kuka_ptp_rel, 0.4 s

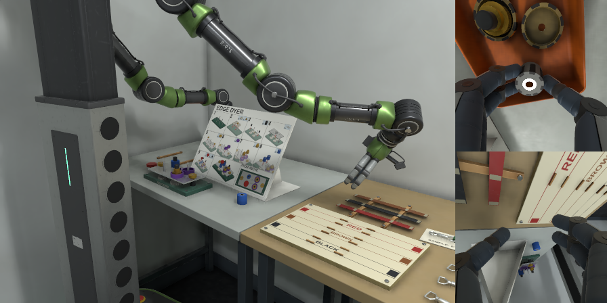R joints 69 40 47 35 -107 117, 301 -668 115, -29 48 -83, -95 -22 21, 51, tips 0 -35 145, 12 33 146, -12 33 147. L joints -19 31 55 11 -49 163, 667 0 47, -3 2 -100, 85 -53 -4, 23, tips 0 20 145, 12 -20 147, -12 -20 146. Torso joints 697. Base. Camera -750 -937 500, 80 54 -28, 56 -83 -1

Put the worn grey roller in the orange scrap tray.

R: PTP_REL {A1 0.01, A2 -0.05, A3 0.12, A4 0.00, A5 -0.05, A6 0.02}
R: GRIP(51.1)
L: PTP_REL {A1 -0.05, A2 0.37, A3 -2.13, A4 0.27, A5 1.73, A6 -0.40}
L: GRIP(7.7)
